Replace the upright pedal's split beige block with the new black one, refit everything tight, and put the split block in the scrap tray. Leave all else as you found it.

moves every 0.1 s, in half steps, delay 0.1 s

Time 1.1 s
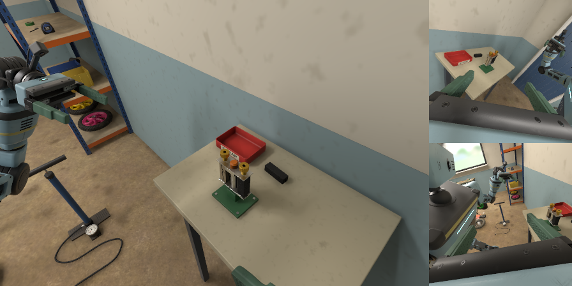C542 R490555259432528567570501571110e519608187 L425571362589531466473477407110e342620360

hold
B505501500
B518503500
B534505500
B545506500
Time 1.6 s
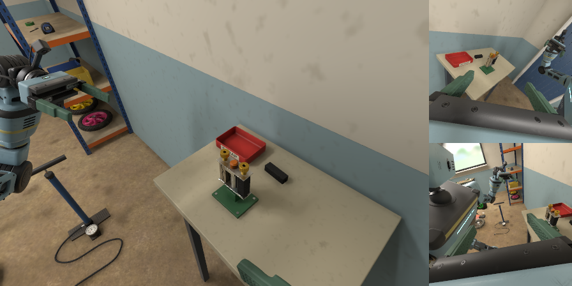C542 R495555263432529567570500571110e525608192 L429571366589530467473477407110e348620365

B547507500
B541506499
B527504499
B510502500
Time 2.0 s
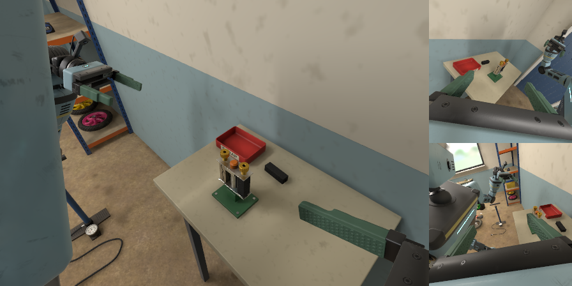C542 R510556277432528567570501571110e538608203 L445572380589531466473476407110e362620376

hold
hold
hold
hold
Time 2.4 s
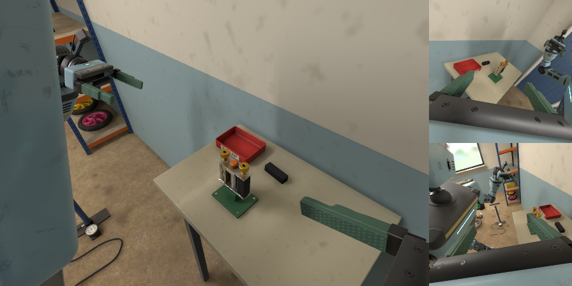C542 R509555276432528567570501571110e538608203 L443571379589531466473477407110e361620376

hold
hold
hold
hold
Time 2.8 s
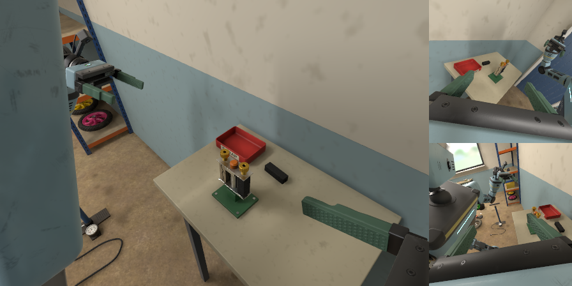C542 R509555276432528567570501571110e538608203 L444571379589531466473477407110e361620376

hold
Le508504502
Le520512502
Le530516502
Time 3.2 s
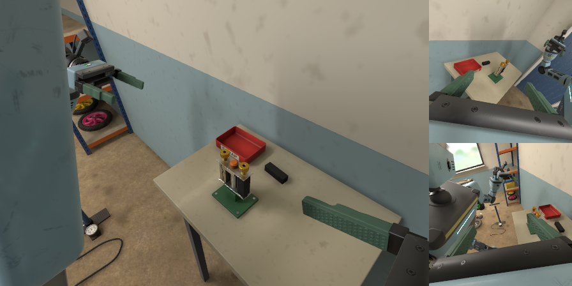C542 R509555276432528567570501571110e538608203 L444571379589531466473477407110e363621377

L500500500500500500460e533514503
L510502494505500504460e521500508
L523502488511502510460
L546504475518506517460
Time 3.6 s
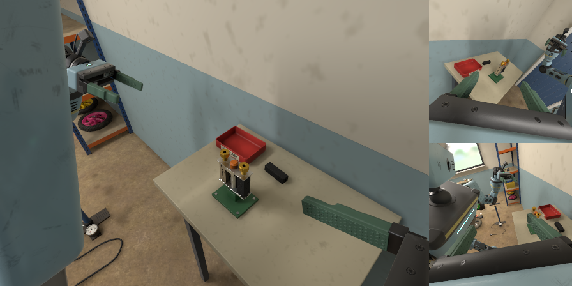C542 R509555276432528567570501571110e538608203 L446571377588535467473479406076e368620379

L565506464527508523462
L558506468526506522500
L538504478517504515500
L526502486511504510500
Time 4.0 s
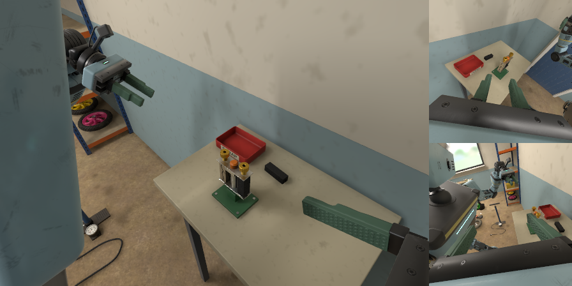C542 R509555276432528567570501571110e538608203 L458573371579553470470491405038e365602387

L525502487510506508500
L525502487511506510500e487434513
L525502487511504510500
L525502487511502510500e513454513
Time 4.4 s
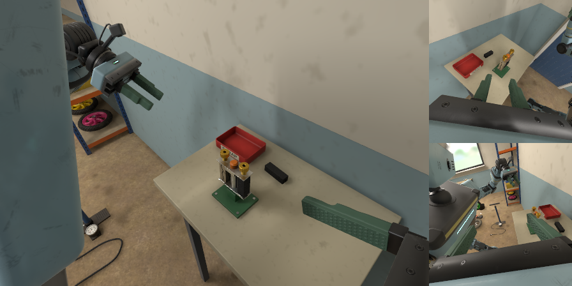C542 R509555276432528567570501571110e538608203 L464573367573562472466497406038e364589390

L529502486511504510500e550484518
L533504484513506513500e581506522
L536504482512508516500e596504520
L536504479512508516500e592500515
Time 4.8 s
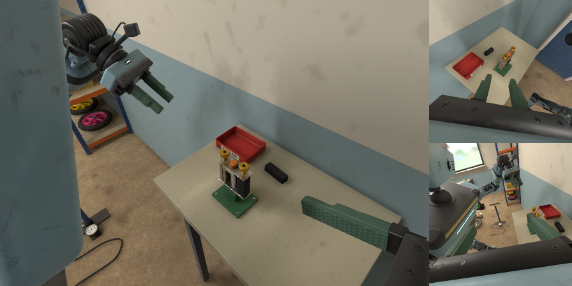C542 R509555276432529567570501571110e538608203 L470574364566571474462501407038e379587394

L542504476515508516500
L560506467523514525500
L575510457528520532500e644450491
L581516453528522537500e626426482
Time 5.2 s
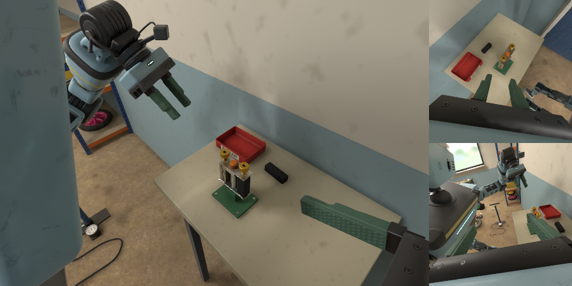C542 R509555276432529567570501571110e538608203 L483576357548585481451508413038e407581394

L575524457526522538500e602416473
L571532459524524537500e595420463
Re500500500 L566538463521524536500e588428456
L563546465520524535500e583434447
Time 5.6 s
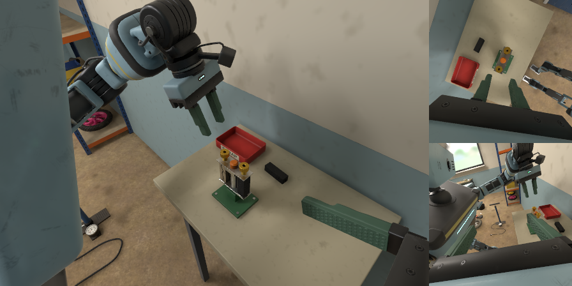C542 R509555276432529567570501571110e538608203 L499583348519598492434507425038e429564386

L551546472515520531500e568450450
L535534480510514522500e548464460
L518520491505508511500e523472476
L507512496e507478488
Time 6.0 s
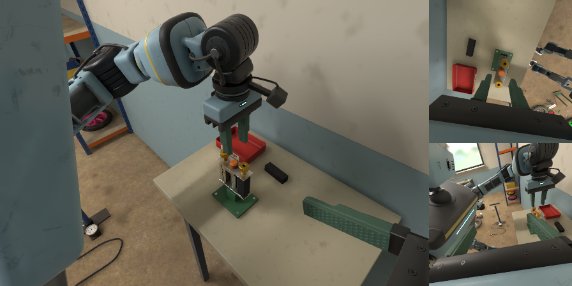C542 R509555276432528567570501571110e538608203 L507590343501600500425500434038e440555377

L503504498501500502500e500488496
L502500499500500500500
hold
hold
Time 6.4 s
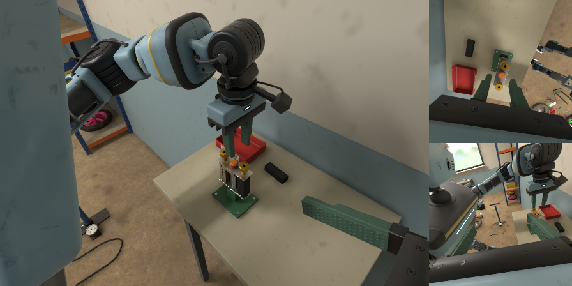C542 R509555276432528567570501571110e538608203 L508591343500600500425500434038e440553377

hold
L496512500
L492528503498502501500
L490538504
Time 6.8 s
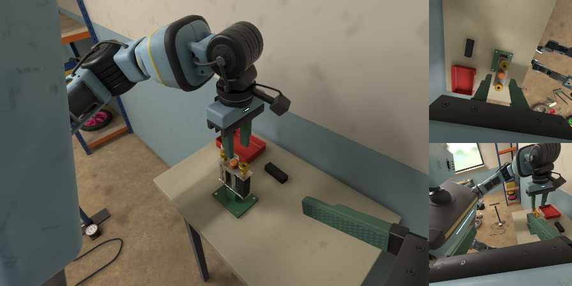C542 R509555276432528567570501571110e538608203 L507594343500600499425499434038e439555378

L492540503
L496536500
L497532499500502500500
L498526501
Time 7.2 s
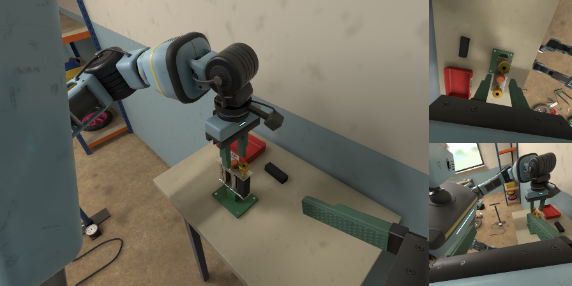C542 R509555276432528567570501571110e538608203 L505602343500600499424499435038e438559380

L500520500500500500462
L500514500
hold
L501502502
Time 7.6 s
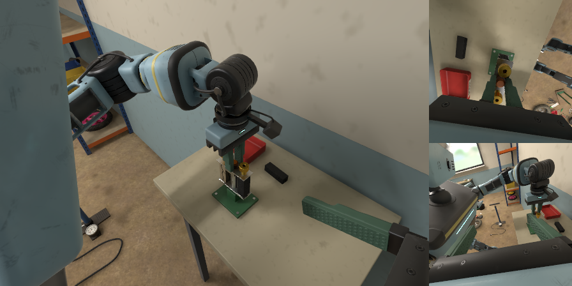C542 R509555276432528567570501571110e538608203 L505605343500600499424499435019e438561380

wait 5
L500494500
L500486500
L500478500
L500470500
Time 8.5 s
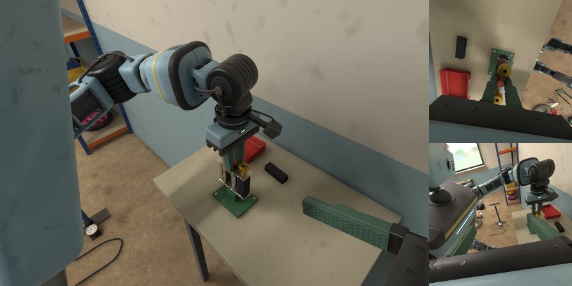C542 R510555276432528567570501571110e538608203 L505605343499600499424499435019e438560380

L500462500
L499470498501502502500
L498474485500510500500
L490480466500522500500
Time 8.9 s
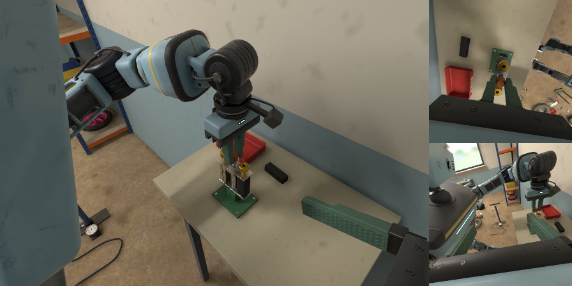C542 R509555276432528567570501571110e538608203 L505597343499600499423499436020e438557379

L481488441500536500500
L479500423500550500500e518492484
L481526429500558500500
L483552444500562500500
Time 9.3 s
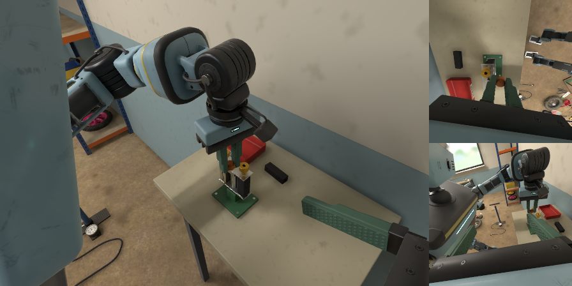C542 R509555276432528567570501571110e538608203 L501596329500600500407500463019e442556376

L490572462500562500500
L494586475500562500500
L495596482500562500500
L496596486500560500500
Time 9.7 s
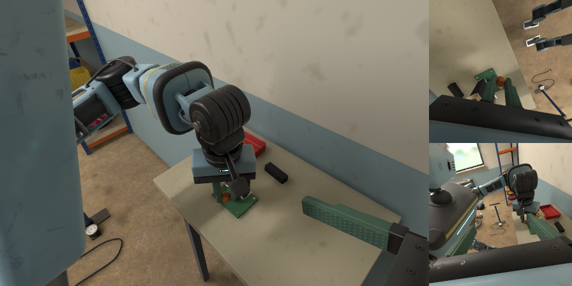C542 R509555276432528567570501571110e538608203 L499613322500600499400500510019e445567377

L498582489500552500500
L499566491502542499500e505526497
L500544496502522499500e502516499
L499532498500506500500
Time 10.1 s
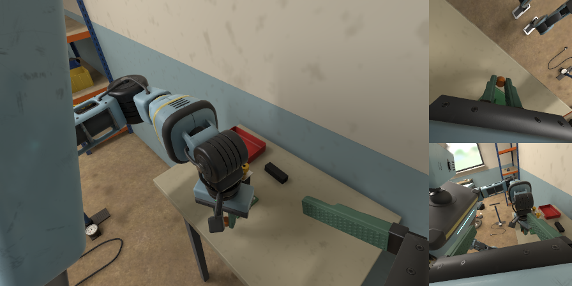C542 R509555276432528567570501571110e538608203 L498629319500600500410500544019e446575376

L498528501
L501524502
L500522500
L500520500
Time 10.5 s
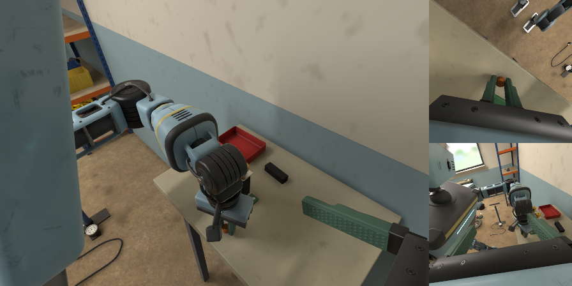C542 R509555276432528567570501571110e538608203 L498635319500600500411500545019e446578376

L500512500
hold
hold
L500504500
L501502502500500500519
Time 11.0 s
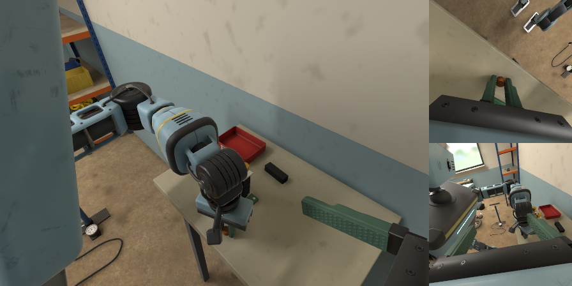C542 R509555276432528567570501571110e538608203 L498636319500600500411500545019e446578376

hold
hold
hold
L498498501
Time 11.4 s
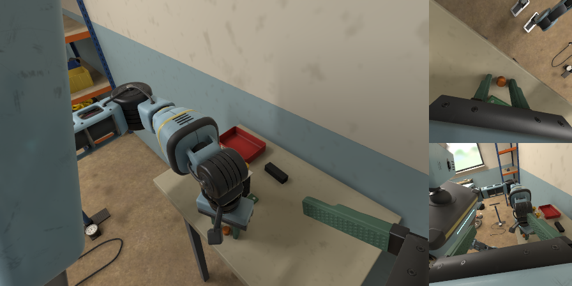C542 R509555276432528567570501571110e538608203 L498636319500600500411500545038e446578376

L497486499
L500466500
L501450502500502500497
L499438503500506500500
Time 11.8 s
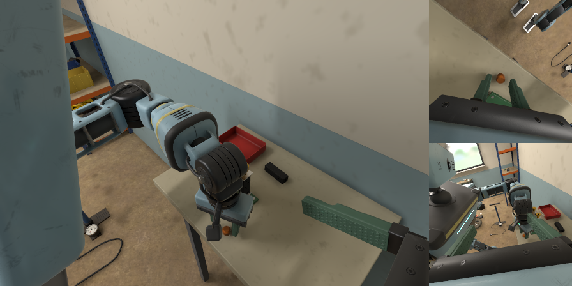C542 R509555276432528567570501571110e538608203 L498630319500600500411500545036e445575376

L500432507500516500500
L500426512500528500500
L500416514500536500500
L500408519501538502500
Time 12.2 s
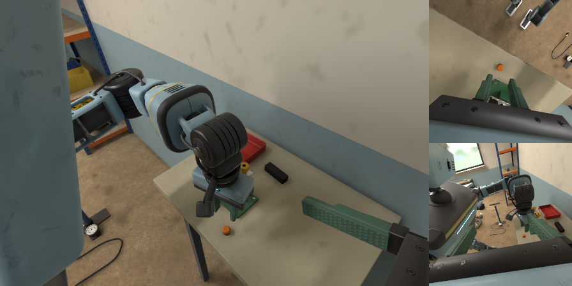C542 R509555276432528567570501571110e538608203 L498613322500600500421501561035e444567377

L502410525501538502500e488454500
L502422532500538500500e482448502
L502442548500538500500e472452508
L503460564501538502500e469476515
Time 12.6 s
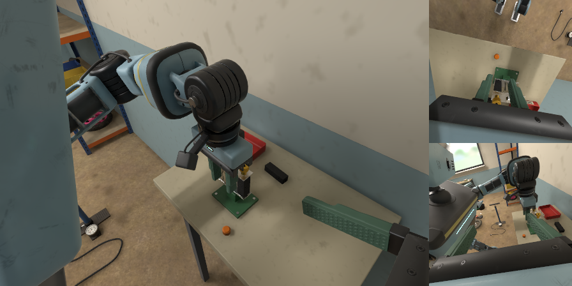C542 R509555276432528567570501571110e538608203 L499597329500600500442500582035e440557378

L506476579500538500500e467486519
L505494587500536500500e464490521
L504500569502528499500e472494516
L502502544502518499500
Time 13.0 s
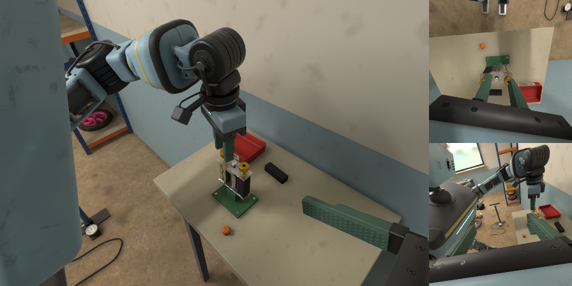C542 R509555276432529567570501571110e538608203 L500594347500600500466500594035e433555382

L502500522500510500500
L501500509
hold
L500500500
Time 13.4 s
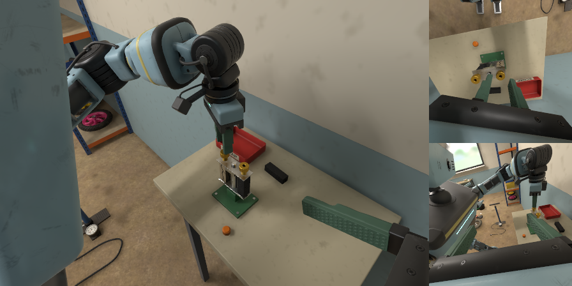C542 R509555276432528567570501571110e538608203 L500594349500600499469501595035e432555382

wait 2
L500510500
L500522500
L500528500
L500528500
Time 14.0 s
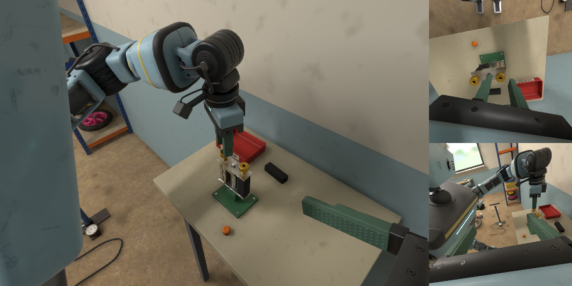C542 R509555276432528567570501571110e538608203 L500598349500600499469501595035e432557383

L500524500
L500518500
L500512500
L500506500501500502500
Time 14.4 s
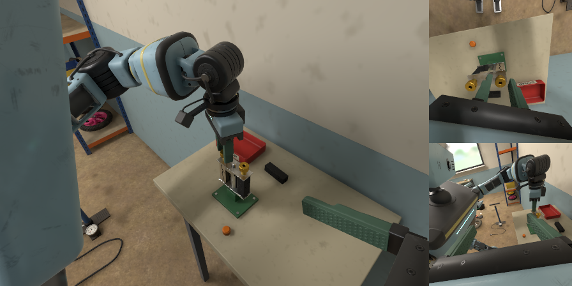C542 R509555276432528567570501571110e538608203 L500602349500600499469501595035e432560384

hold
hold
L500500500500500500465
hold
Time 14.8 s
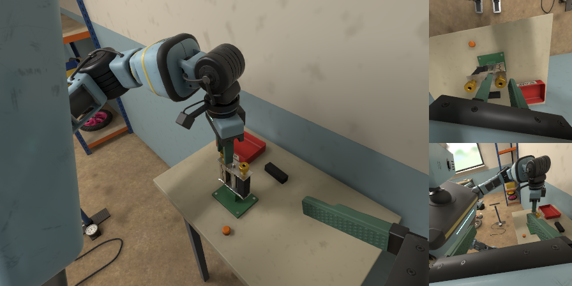C542 R509555276432528567570501571110e538608203 L500602349499600500469500595027e432560384

hold
hold
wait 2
L500500500500454500500
L500498500500410500500e494484499
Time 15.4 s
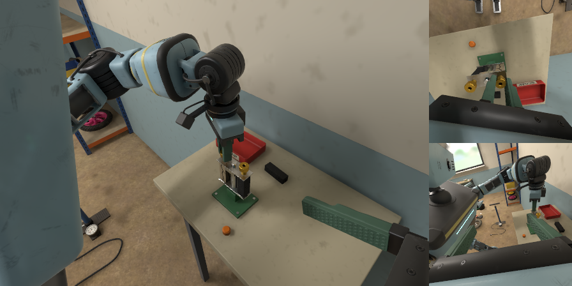C542 R509555276432528567570501571110e538608203 L500602349499600500465500594020e432559383

L500498500499396498500
L500498500499394498500
L500498500499392498500
L500498500499394498500e496484498
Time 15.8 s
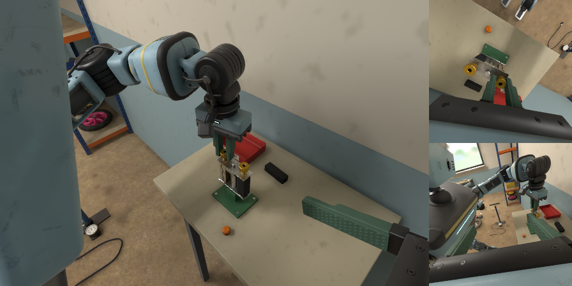C542 R509555276432528567570501571110e538608203 L500602349499600500408499540020e431557383

L500498500499396498500
L500498500499394498500
L500498500499392498500
L500498500499392498500e496486498
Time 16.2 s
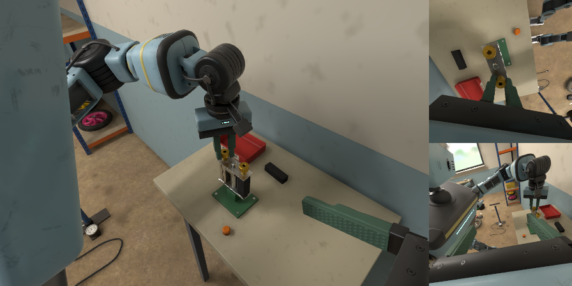C542 R509555276432528567570501571110e538608203 L500602349499600500407499462020e431554383

L500498500499394498500
L500498500499396498500
L500498500500394500500e497482495
L502498499500392500500
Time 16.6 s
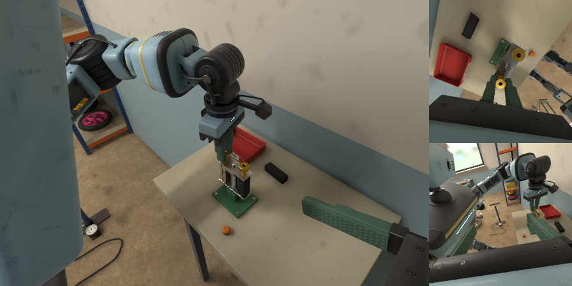C542 R509555276432528567570501571110e538608203 L500602349499600499472499404020e430551382

L503498501500394500500
L503498501500396500500e496478493
L501498502500392500500
L503498501499392498500
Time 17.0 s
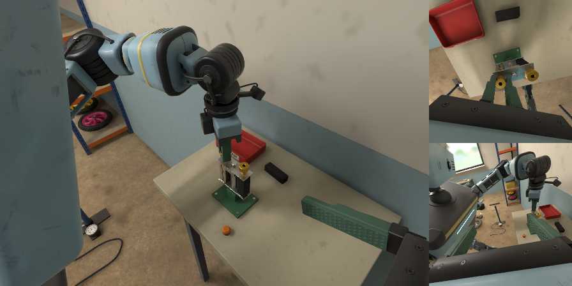C542 R509555276432528567570501571110e538608203 L500602349499600499551500414020e429547381

L503498501499394498500
L503498501500394500500
L503498501500394500500e498476489
L503498501499394498500
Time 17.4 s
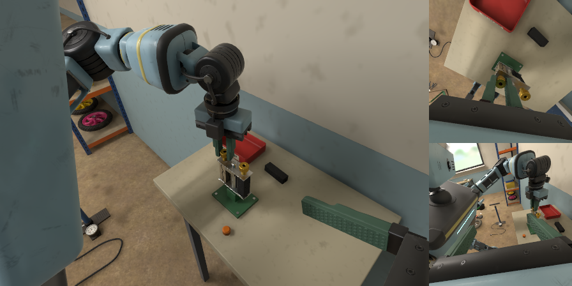C542 R509555276432528567570501571110e538608203 L500602349499600499595501467020e429543379

L503498501499394498500
L503498501500394500500
L503498501500394500500
L502498499500402500500e499476487
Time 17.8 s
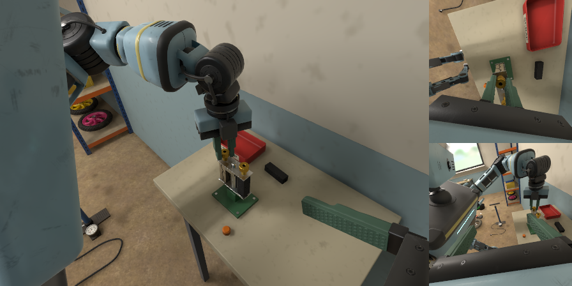C542 R509555276432528567570501571110e538608203 L500602349499600499589501545020e428539377

L502498499500438500500
hold
L502498499500496500500
hold
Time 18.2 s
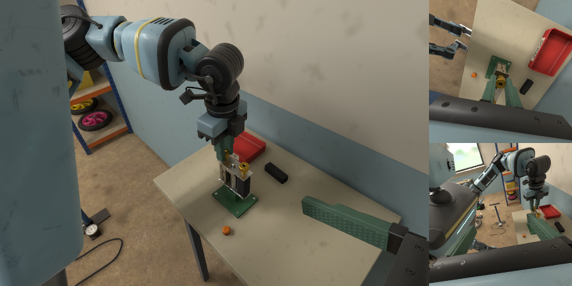C542 R509555276432528567570501571110e538608203 L500602349499600499566501575020e428537376

hold
L500498500500548500510
L500498500500596500500
L501500502500612500500
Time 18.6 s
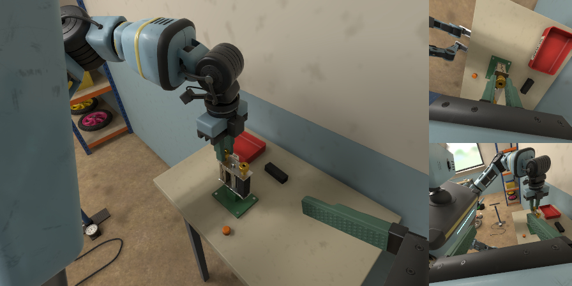C542 R509555276432528567570501571110e538608203 L500601349499600499582501557030e428539377

L499502503500610500500e501518509
L498502501502610499500
L499500498502610499500
L500500500500610500500
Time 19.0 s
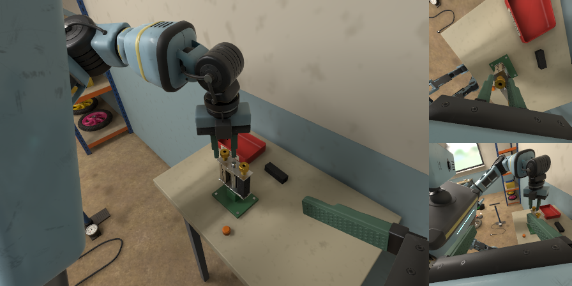C542 R509555276432528567570501571110e538608203 L500602349500600500597500478030e428543380

L501500502501610502500
L500500500500608500500e503514505
L499500498500610500500
L500500500502610499500
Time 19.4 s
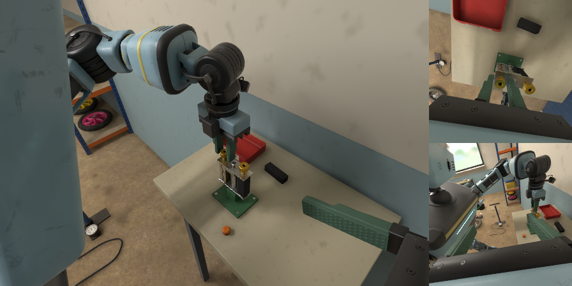C542 R509555276432528567570501571110e538608203 L500601349499600499549499413030e429547381

L500502500500610500500
L500500500500612500500e502512503
L500500500500610500500
L500500500502610499500
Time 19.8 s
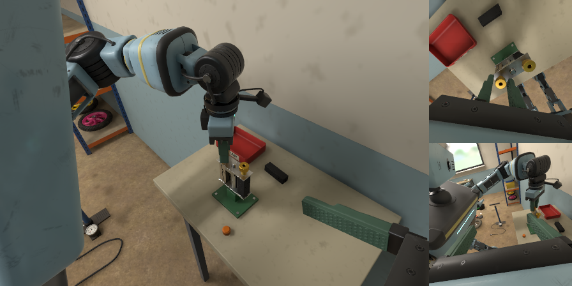C542 R509555276432528567570501571110e538608203 L500602349500600499468499405030e430551382

L498502501501610502500
L500500500501608502500e506512501
L500500500500612500500
L500500500500610500500
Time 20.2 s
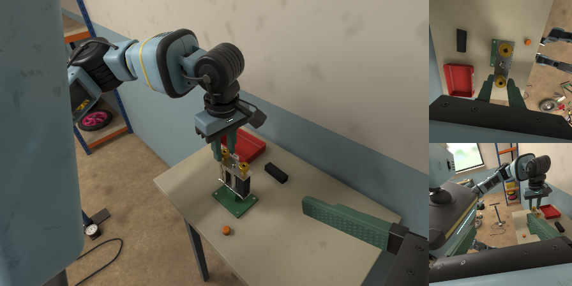C542 R509555276432528567570501571110e538608203 L500602349499600500408499460030e431555383

L500500500500610500500e501508502
L500500500500610500500
L500500500500610500500
L500500500500610500500
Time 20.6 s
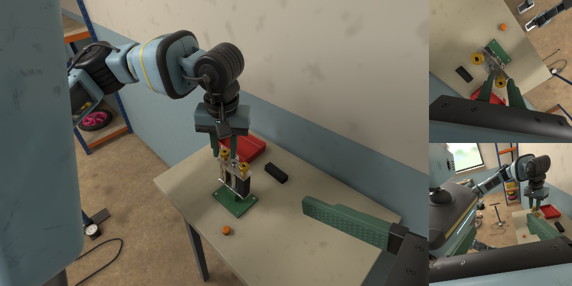C542 R509555276432528567570501571110e538608203 L500602349500600499409500542030e431557383

L500500500500610500500
L500500500502610499500e503508501
L500502500503606501500
L500500500501576502500
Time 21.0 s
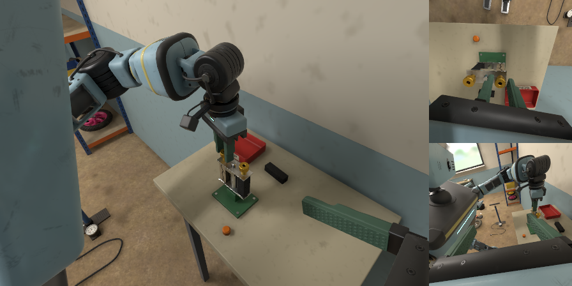C542 R509555276432528567570501571110e538608203 L500602349500600499470501595030e432560384

L500500500500542500471
L500500500500506500500
L500500500500476500500
L501500502500438500500e499490498
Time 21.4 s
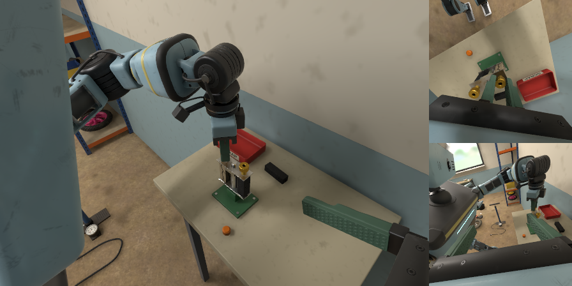C542 R509555276432528567570501571110e538608203 L500602349500600500492500600020e432561384

L501500502500406500500
L501500502500392500500
L499500503500390500500e494484499
L499500503499388498500
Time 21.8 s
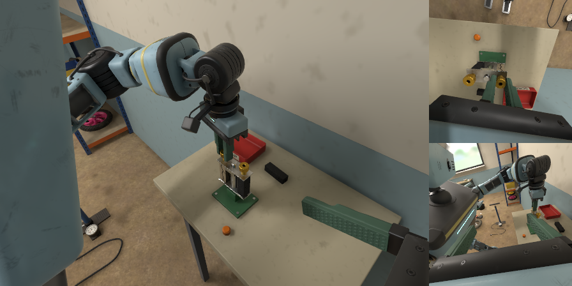C542 R509555276432528567570501571110e538608203 L500602349499600500424500565020e431558383

L501500502499388498500
L501500502499388498500
L501500502499390498500e496484498
L499500503500390500500
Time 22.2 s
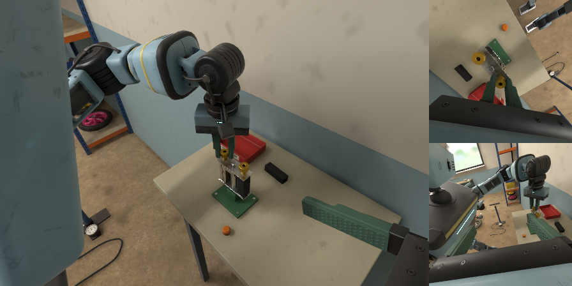C542 R509555276432528567570501571110e538608203 L500602349499600500400499497020e431555383

L499500503499388498500
L499500503499388498500e492482498
L499500503500390500500
L499500503500390500500
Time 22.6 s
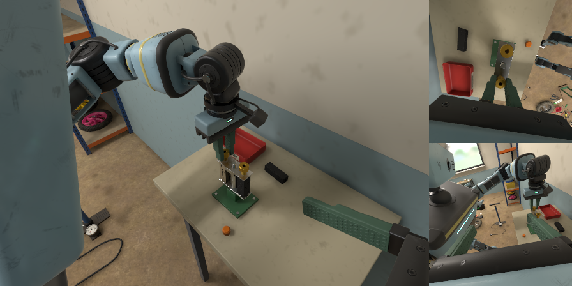C542 R509555276432528567570501571110e538608203 L500602349500600499443499418020e430552382

L501500502500388500500
L501500502500388500500e497482495
L501500502500390500500
L498500501500390500500
